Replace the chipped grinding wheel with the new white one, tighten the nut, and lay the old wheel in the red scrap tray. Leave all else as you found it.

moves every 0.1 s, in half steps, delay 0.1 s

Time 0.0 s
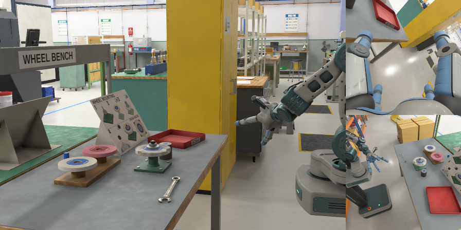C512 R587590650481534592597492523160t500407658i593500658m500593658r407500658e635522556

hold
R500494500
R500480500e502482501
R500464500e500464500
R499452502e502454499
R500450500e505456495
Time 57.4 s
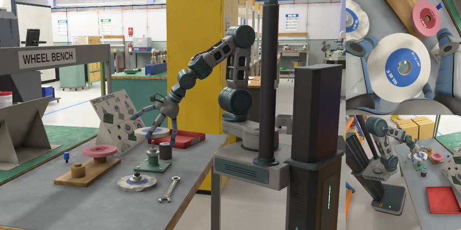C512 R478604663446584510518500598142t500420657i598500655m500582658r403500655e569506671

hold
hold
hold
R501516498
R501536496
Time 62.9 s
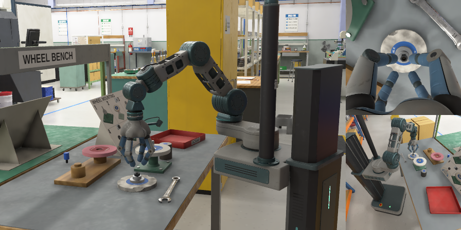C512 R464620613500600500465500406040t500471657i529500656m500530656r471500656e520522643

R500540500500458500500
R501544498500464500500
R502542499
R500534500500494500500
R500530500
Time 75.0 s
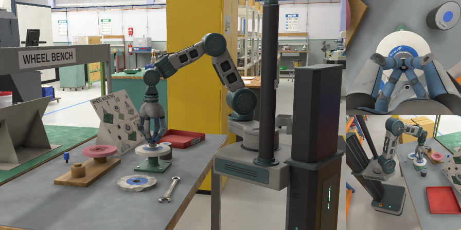C512 R477611664500600500593500464015t500484656i517500657m500518656r482500657e541514669

R502498499500572500500t500504498i488500494m500494497r512500494
R502498499500606500500i486500493m500492496r514500493
R502498499500618500500t500506497i484500492m500490495r515500492
R502498499500620500500t500507496i482500491m500488494r517500491
R501498498500620500500
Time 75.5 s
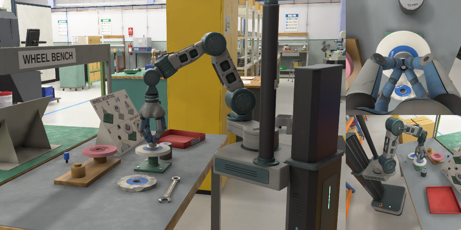C512 R477611664500600500542500409015t500484656i517500657m500518655r482500657e541513669

R501498498500620500500e502500501
R501498498500620500500
R500498500499620502500t500507497
R498498499500620500500
R498498499500620500500
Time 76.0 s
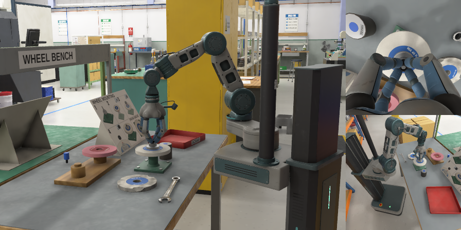C512 R478612664500600500439500421015t500484655i517500657m500518655r482500657e541513669

R498498499500620500500
R498498499499620502500
R499498502499620502500e503502503
R499498502499620502500i482499490r517499491
R499498502500620500500
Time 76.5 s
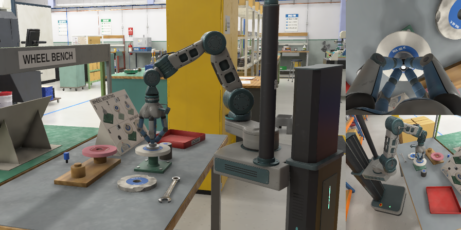C512 R478612663500600500401500517015t500484656i517500657m500518655r482500657e541512669

R499498502500620500500
R499498502500620500500i482499490r517499491
R499498502499620502500t500506497i482499490r517499491
R501498502500620500500i482499490r517499491
R501498502500620500500i482498490r517498491
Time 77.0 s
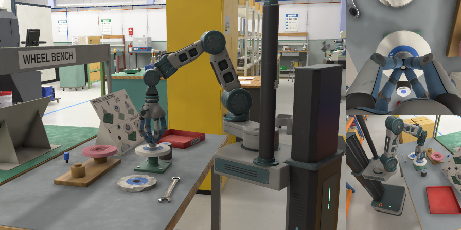C512 R477612663500600500459500591015t500484656i517500657m500518655r482500657e540512668

R501498502500620500500i482498490r517498491
R501498502500620500500i482498490r517498491
R501498502500620500500i482498490r517498491e501500502
R504498501500592500500t500503498i491499495m500494497r509499496
R504498501t500499500i501500500m500499500r501500500
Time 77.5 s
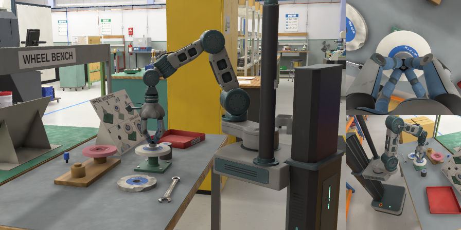C512 R477612664500600500569500573015t500484656i517500657m500518655r482500657e540511667

R502498501500482500500t500498500i502500500m500502500r498500500
R502498501500426500500t500496500i504500500m500505500r496500500
R502500501500392500500r496500500
R500500500500380500500m500502500
R500500500500380500500t500498501i504500500m500500501r497500500
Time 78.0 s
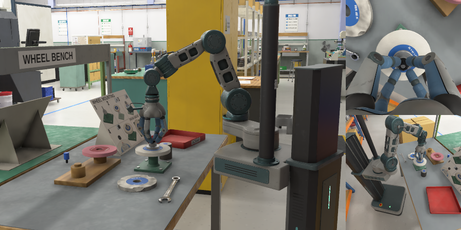C512 R478611664500600500529500596023t500479656i521500657m500522655r478500657e540511668

R500500500500382500500t500497501m500501501
R500500500500382500500t500497501m500502502r498500500
R500500500500380500500m500503501
R500500500500380500500i501500500
R500500500502382501500t500499501
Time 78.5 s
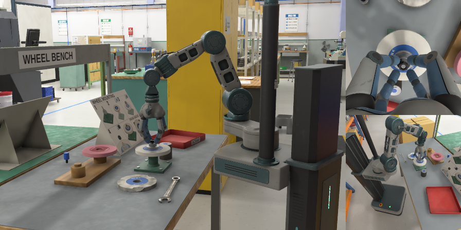C512 R478611664500600499437500578028t500476657i524500657m500523657r476500657e541512668

R500500500502382501500
R500500500500382500500t500499500
R500500500500382500500
R500500500500380500500e503508505
R501500498500380500500
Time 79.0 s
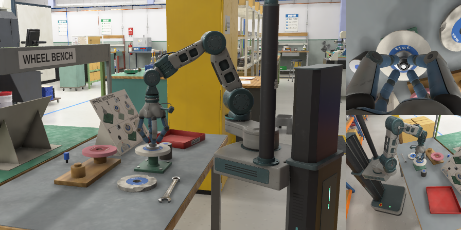C512 R477612664500600500404500471031t500475657i525500657m500525657r475500658e541512669

R502500501500382500500
R500500500502382501500
R500500500502382501500
R500500500500382500500
R500500500500382500500
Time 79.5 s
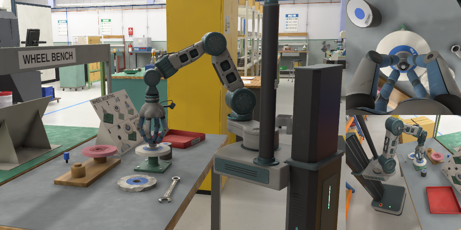C512 R478612664500600500470500405031t500475657i525500657m500525657r475500658e541513669

R500500500500380500500
R500498500502380501500
R500498500502382501500t500510500i495500500m500491500r505500500
R500500500500382500500
R500500500500408500500t500505500i495500500m500496500r505500500
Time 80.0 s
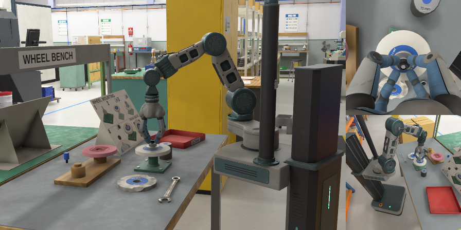C512 R477611664500600500570500428028t500476657i524500657m500524657r476500658e541513669

R500500500500452500500i495500500r505500500
Rt500499500i495500500m500501500r505500500
Rt500504498i497500498m500495498r504500498
Rt500508497i492500495m500490496r508500495
R502500501500510500500t500510496i489500493m500486494r512500493
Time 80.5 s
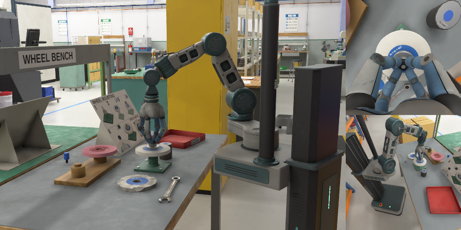C512 R477611664500600500593500464018t500482657i519500657m500519657r482500658e541514669

R502500501500548500500i489500494m500488494
R502498501500592500500e503506503
R502498501500616500500t500509496i489500495m500487494r512500494
R502498501500620500500t500510495i487500494m500485493r514500493
R502500501500620500500t500512494i486500493m500484492r516500492
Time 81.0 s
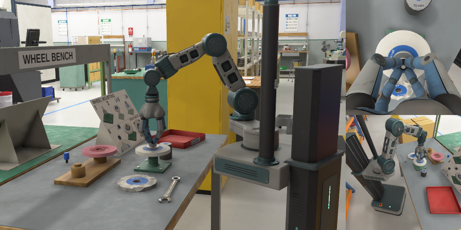C512 R477612664500600500551500414015t500483657i517500656m500517657r483500657e542514670

R502498501500620500500i485500492m500483491r516500491
R502498501500620500500
R502498501500620500500
R502498501500620500500
R502498501498620499500
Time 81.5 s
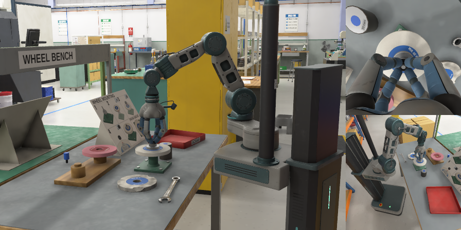C512 R478612664500600500448500415015t500484657i517500656m500517657r483500657e541513669

R502498501498620499500
R502498501500620500500
R502498501500620500500
R502498501500620500500
R501498502500618500500
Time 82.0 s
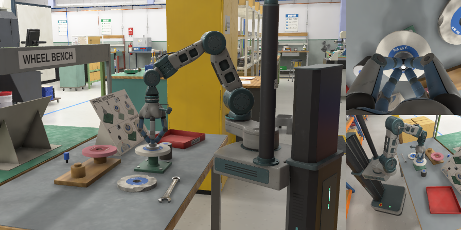C512 R478612664500600500400500507014t500484657i517500656m500517657r483500656e541512669

R501498502500620500500e501504502
R501498502500620500500
R501498502499620502500i486500493r515500492
R502498501500620500500
R502498501500620500500
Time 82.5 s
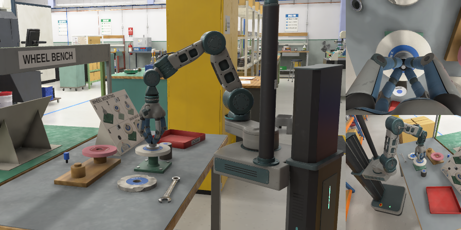C512 R478612664500600500459500591014t500484657i517500656m500517657r483500656e541512669

R501498502500620500500
R501498502500620500500
R501498502500620500500
R501498502500612500500t500509496i489500495m500487493r511500495
R501498502500568500500t500503499i496500499m500495498r504500499
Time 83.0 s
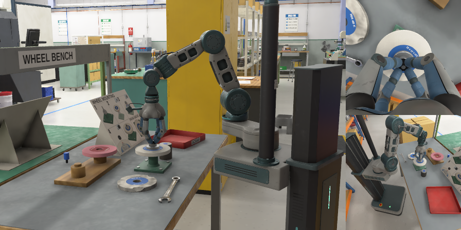C512 R477612664500600500553500585014t500483657i517500656m500517657r483500656e540511668

R502498501500514500500t500499500i501500500m500501500r499500500
R502498501500452500500t500497500i503500500m500503500r497500500
R502500501500404500500t500495499i505500499m500505499r495500499
R500500500500384500500t500493499i507500499m500506500r493500499
R500500500500380500500t500494500i507500500r495500500
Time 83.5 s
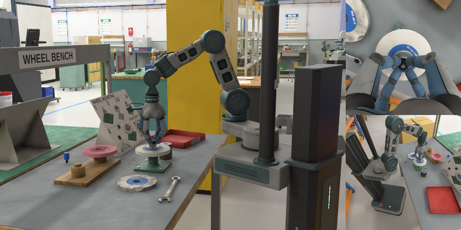C512 R478612664500600500549500587021t500480657i521500657m500520657r480500657e540511668

R500500500500380500500t500497501i503500501m500503501r497500501
R500500500500382500500i500500501
R500500500500382500500
R500500500500380500500m500501500
R500500500500380500500e505506505
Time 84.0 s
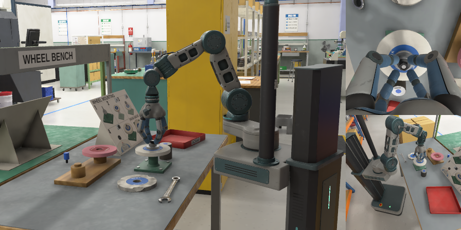C512 R478612664500600500438500578031t500475658i525500657m500524657r475500657e540512668

R499500502500382500500
R500500500500382500500
R500500500500382500500
R500500500500382500500
R500498500500382500500
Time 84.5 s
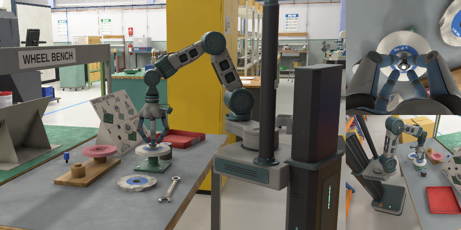C512 R478612664500600500402500482031t500475658i525500657m500525657r475500657e541513669

R500498500500380500500
R500500500500380500500
R500500500500382500500
R500500500500382500500
R500500500502382501500
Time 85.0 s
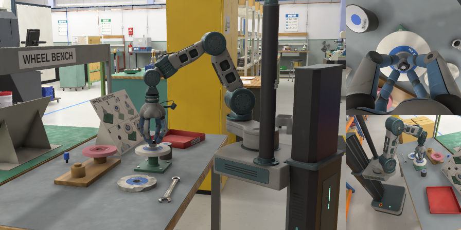C512 R478612664500600499470499405031t500475658i525500657m500525657r475500657e541513669

R500500500502382501500
R500500500500380500500e503508503
R500500500500380500500t500506500i495500500m500495500r505500500
R502500501500382500500m500490500
R501500498500390500500t500506499m500496500r505500500
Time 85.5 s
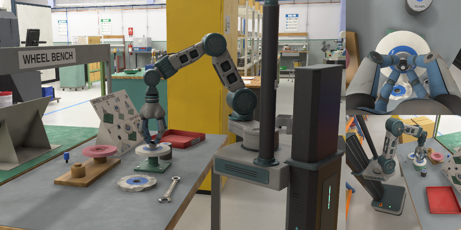C512 R478612664500600500570500429027t500477658i523500657m500523657r477500657e541514670

R500500500500430500500t500506500i495500500m500495500r505500500
R500500500499472502500t500501500i495500500m500499500r505500500
Rt500501500i499500500r501500500
Rt500505497i494500497m500492496r507500496
Rt500510495i489500494m500486493r513500493
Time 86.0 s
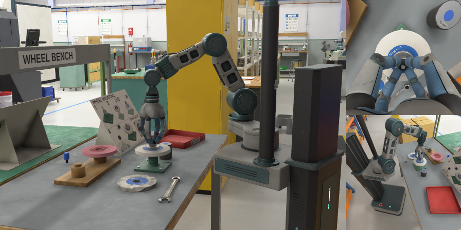C512 R478612664500600500593500464019t500481658i518500658m500518658r481500658e542514670

R500500500500528500500i489500494m500488494r512500494
R500498500500572500500t500508496
R499498502500606500500t500508496m500488494r511500494
R499498502500618500500t500509495i488500494m500486493r513500493
R499498502500620500500t500510495i486500493m500484492r515500492
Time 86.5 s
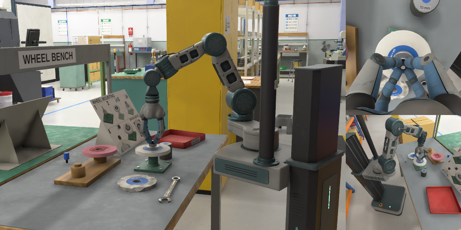C512 R478612664500600500561500421015t500482657i517500656m500517657r482500657e542514670

R499498502500620500500t500511494i486500492m500483491r516500491
R499498502500622500500
R499498502500622500500e499504502
R499498502498620499500
R501498502498620499500
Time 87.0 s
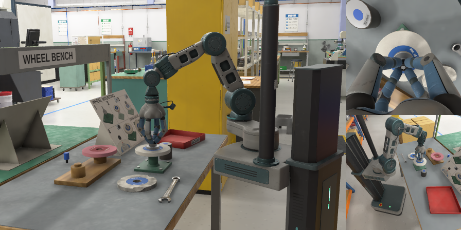C512 R477612664500600500467500406015t500483656i517500656m500517657r483500656e541513669

R499498502500620500500
R501498502500620500500
R501498502500620500500
R501498502500620500500
R501498502500620500500
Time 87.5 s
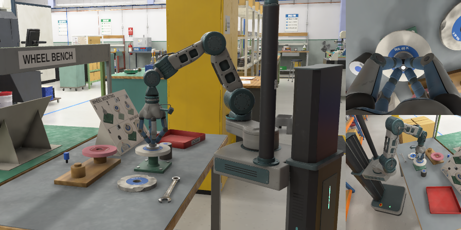C512 R477612664500600500400500496015t500483656i517500656m500517657r483500656e541513669

R501498502498620499500
R501498502498620499500
R502498501500620500500
R502496501500620500500e502502501
R501496502500620500500
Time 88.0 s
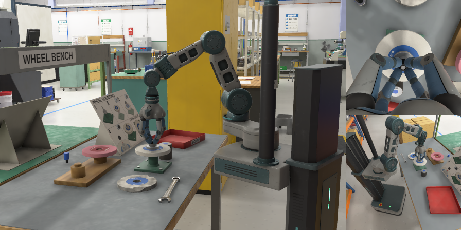C512 R477612664500600500450500587015t500483656i517500656m500517657r483500656e540512668

R501498502500620500500
R502498501500620500500
R502496501500620500500
R502498501500620500500
R500498500500592500500t500505498i493500497m500491496r508500497
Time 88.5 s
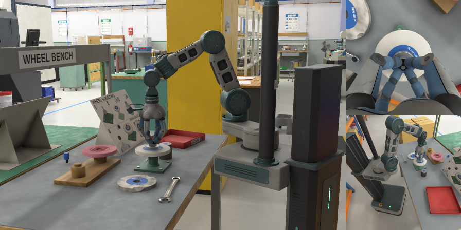C512 R477612664500600500553500585015t500483656i517500656m500517657r483500656e540511668

Rt500501500i500500501m500500501r499500500
R502496501500480500500t500498500i502500500m500502500r498500500
R502498501500424500500t500496500i504500500m500504500r496500500
R500500500500392500500t500496499i504500499m500504499r496500499
R500500500500382500500
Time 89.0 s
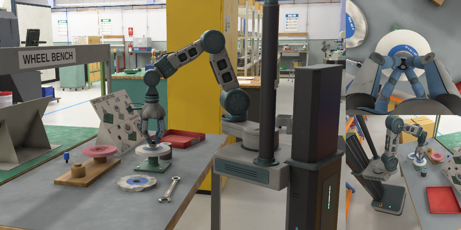C512 R478612664500600500549500587021t500479657i520500657m500519657r480500657e540511667

R500500500500382500500t500498500m500504500r498500500
R500500500500380500500t500498501i502500501r498500501
R500500500500380500500i502500501r498500501
R500500500500382500500i502500501
R500500500500382500500t500499500m500501500e502508507
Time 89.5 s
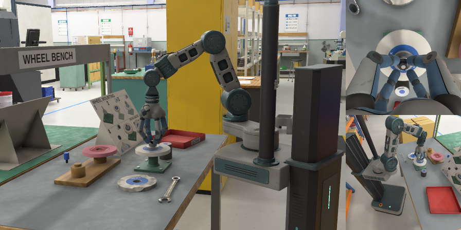C512 R478612664500600500446500584029t500476657i523500657m500524657r476500657e540512668

R500500500500380500500i502500500
R502500501500380500500i501500500
R500500500500382500500r499500500
R498500499500382500500
R500500500500382500500
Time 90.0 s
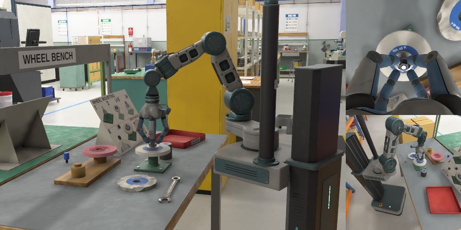C512 R478612664500600500400500492030t500475657i525500657m500525657r475500657e541513669

R500500500502382501500
R500498500502382501500
R500498500500380500500
R500500500500380500500
R500500500502382501500
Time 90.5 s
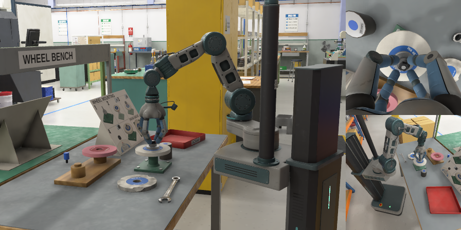C512 R478612664500600499460499408030t500475657i525500657m500525657r475500657e541513669

R500500500502382501500
R500500500500382500500
R500500500500382500500
R500500500500382500500t500504500i496500500m500496500r510500500e503506503
R500500500502380501500
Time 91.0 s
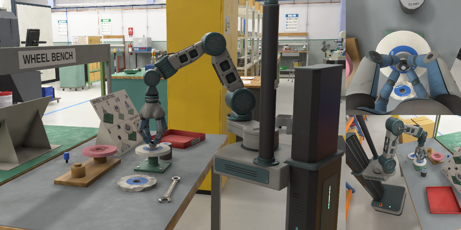C512 R477612664500600499561500421030t500475657i525500657m500525657r475500657e541513669

R502500501502406501500t500504500i496500500m500496500r504500500
R500500500500452500500t500504500i495500500m500496500r501500500
Rt500504500m500496500
Rt500504500i495500500m500496500
Rt500501499i498500499m500498499r504500498
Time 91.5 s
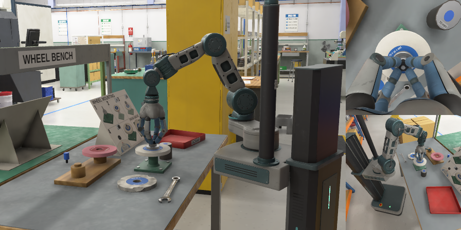C512 R477612664500600500593500464019t500481658i518500657m500519657r481500658e541514670

R502500501500510500500t500504497i494500496m500493496r510500495
R502500501500550500500t500507496i489500494m500488494r514500493
R500500500500592500500
R500498500500614500500t500508496i490500495m500489494
R500498500500620500500t500508496i488500494m500487493r515500493
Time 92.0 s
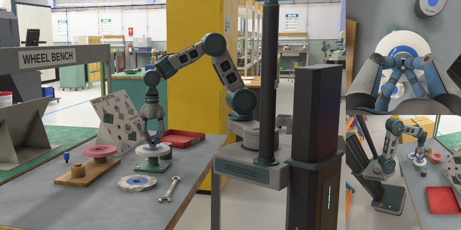C512 R478612664500600500569500427016t500482656i516500656m500518657r483500657e541514670

R500498500500620500500t500509495i487500493m500485492r517500491
R500498500500620500500t500510495i486500492m500484492
R500498500500620500500r517500491e501506502
R500498500500620500500
R502498501500620500500
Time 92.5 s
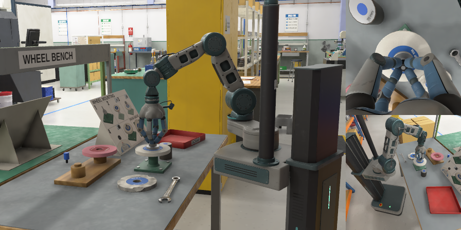C512 R478612664500600500467500405015t500483656i516500656m500517657r483500657e541514669

R500498500498620499500
R499498502498620499500
R499498502500620500500
R502498501500620500500
R502498501500620500500
